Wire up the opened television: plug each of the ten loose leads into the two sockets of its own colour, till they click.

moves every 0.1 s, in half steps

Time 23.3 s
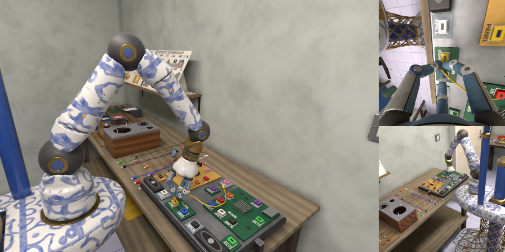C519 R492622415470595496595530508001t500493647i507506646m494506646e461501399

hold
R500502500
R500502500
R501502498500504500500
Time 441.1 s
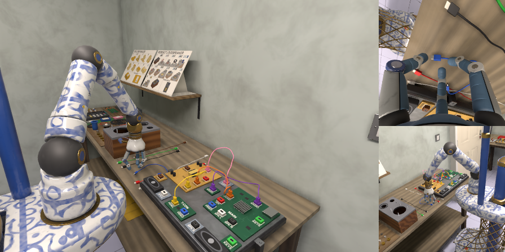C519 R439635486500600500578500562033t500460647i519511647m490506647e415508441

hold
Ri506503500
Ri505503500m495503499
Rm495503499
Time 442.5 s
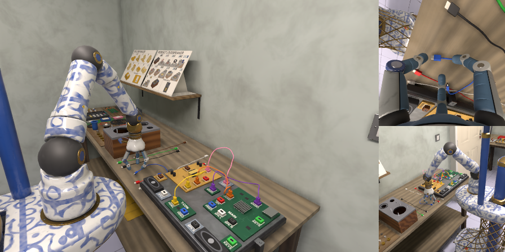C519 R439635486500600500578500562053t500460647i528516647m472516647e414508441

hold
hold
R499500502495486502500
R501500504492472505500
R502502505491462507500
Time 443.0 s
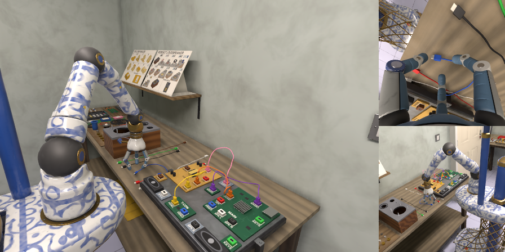C519 R439635486498600496569505573053t500460647i528516647m472516647e416509442

R505500504490458509500
R503500503490460509500e512516513
R502500505493468508500
R501500504497482503500
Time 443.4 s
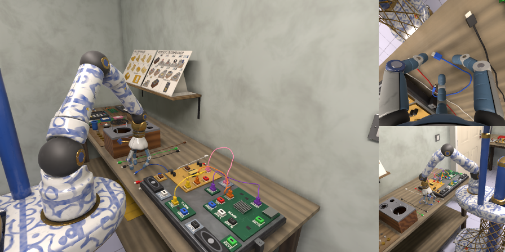C519 R439635487493599489546513588053t500460647i528516647m472516647e419512445

hold
hold
Ri499500500m501500500
hold
hold
hold
Ri499499500m501499500
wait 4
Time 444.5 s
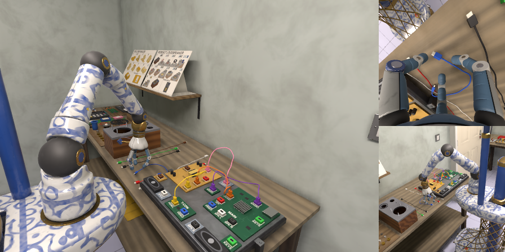C519 R439635487494599488546513588051t500460647i526515647m474515647e419512445

R501508498i495497501m505497501
R500518500
R501524503i495497501m505497501
R504522506i495497501m505497501
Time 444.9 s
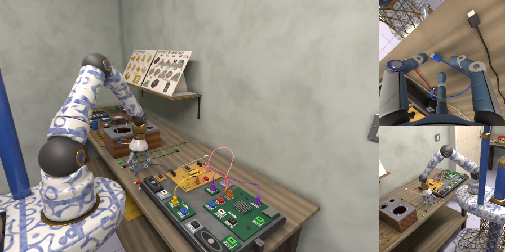C519 R439638487494599488546513588044t500460647i522513648m478513648e420514447

R502520505i495497501m505497501
R499516502i495497501m505497501
R497514497i493496500m506496500
R496510492i492496499m508496499
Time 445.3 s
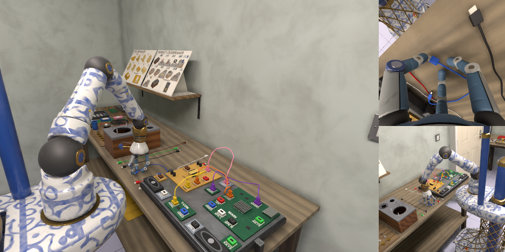C519 R440642488494599488546513588036t500460647i517509649m483509649e421517449

R498506493i491495498m508495498
Ri491495496m509495497
Ri490494495m509495496
R498502499i490494495m509495496
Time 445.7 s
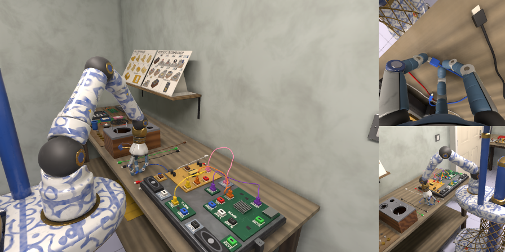C519 R440643487494599488546513588022t500460647i508504646m492504646e421517449

Ri494497498m509495496
R500498500497500501500i497500499m510497496
R498496499485500507500i496501499m512499495
R495492496474498514500i496502499m505501498
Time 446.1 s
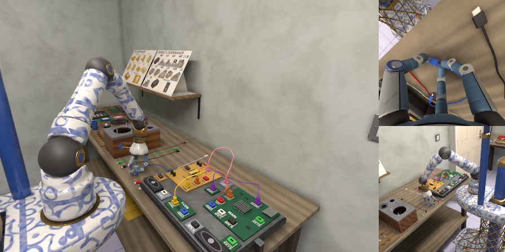C519 R439643487493599486545516588020t500460647i508502646m493502646e421518450

R489488494468498518500i496501499m502501499
R484486490466498517500i497501499
R479486486466498517500m502500499
R475486482466500517500
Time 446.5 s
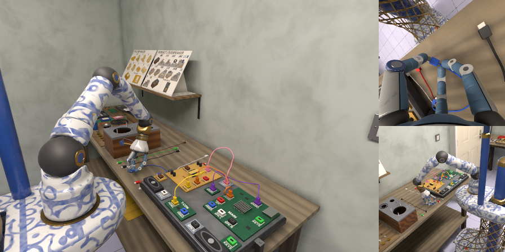C519 R436640484482591463541542581021t500460647i508503647m493503647e424527456

R475490482466500517500
R475492482469498516500
R475494482469498516500
R475494482466498517500
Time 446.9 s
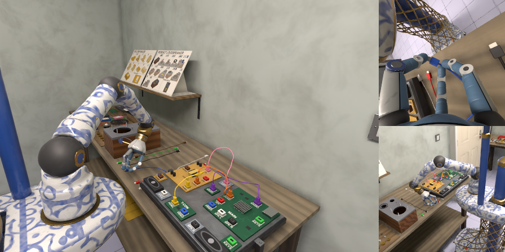C519 R429637479471574439532568566021t500460647i508503647m493503647e426536461

R476498483466500517500
R479500486467500516500
R483500488469498516500
R486502491471498515500
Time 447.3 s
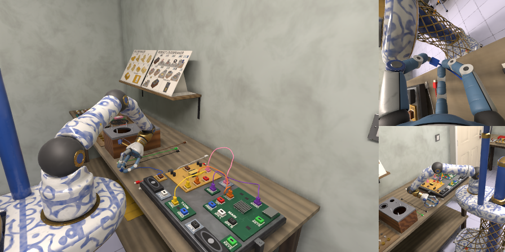C519 R425636476464555424524584550021t500460647i508503647m493503647e428550465

R490502492476500513500
R492502493480500510500
hold
hold
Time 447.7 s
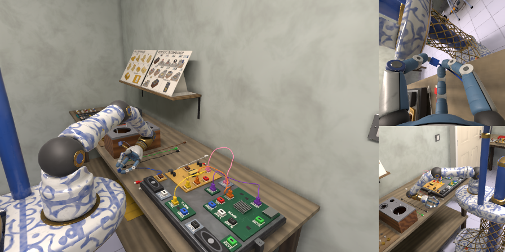C519 R423636475461538416516592534021t500460647i508503647m493503647e430560467

R500500500499500502500
hold
hold
hold
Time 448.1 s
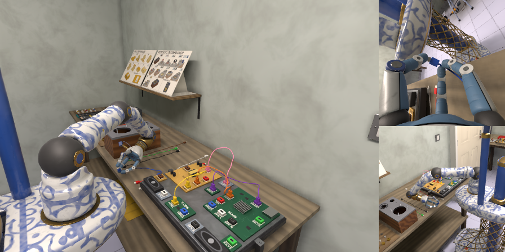C519 R423636475461537416516593534021t500460647i508503647m493503647e430561467

R492502497513502488500
R484504496526506475500
R481504495537508469500
R482504496545510463500e444380467
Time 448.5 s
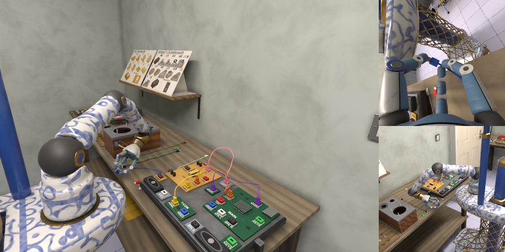C519 R420637474465557425530582548021t500460647i508503647m493503647e425546464

R482502496549512460500
R483502494551514459500
R483504494552514462500
R483504494552516463500
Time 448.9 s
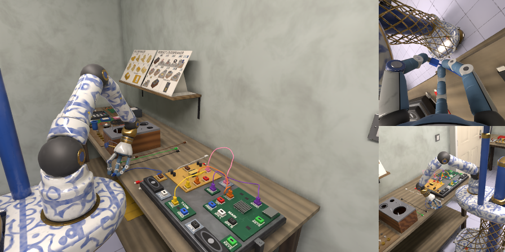C519 R417639473480588456556546569021t500460647i508503647m493503647e412521452

R483508494553518466500
R486512493551518470500
R489514494546516474500
R492518497537512479500
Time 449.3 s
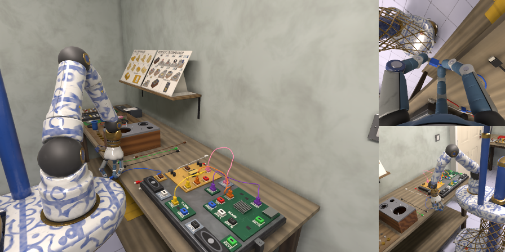C519 R414642473499600494572505570022t500460647i508503647m493503647e403508440

R496522499521506489500
R500520500508502496500
R500512500
R501504498
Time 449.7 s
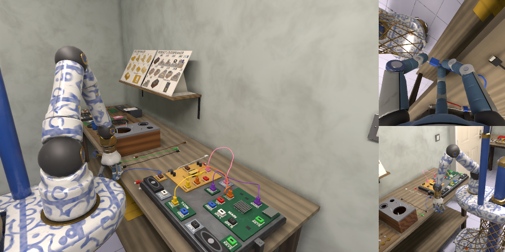C519 R414646473504600504574495568021t500460647i508503647m493503647e401509440

hold
hold
Rt500493500i503503500m496503500
hold
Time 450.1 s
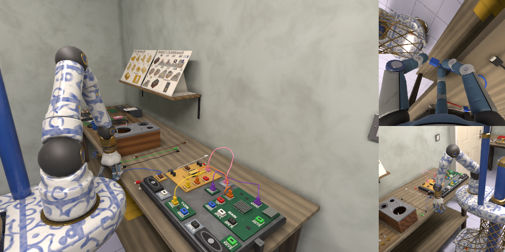C519 R414646473504600503573495568023t500459647i509504647m492504647e402509440

Ri503503500
hold
R500500500m499501500
hold
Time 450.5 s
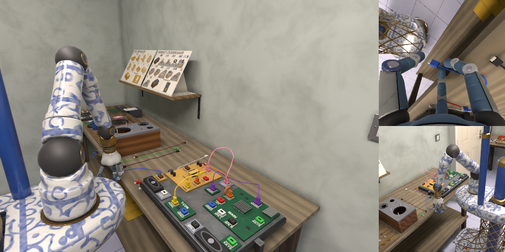C519 R414646473504600503573495568032t500454647i512506647m489506647e402509440

hold
hold
hold
R498502499507500492500
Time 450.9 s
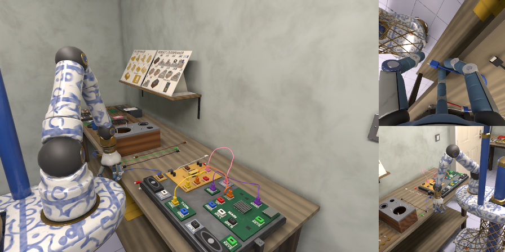C519 R414646473504600503573495568033t500454647i512506647m488507647e402509440

R496504499514500484500
R495506496521500478500
R498508495524500475500
R498508495524500475500
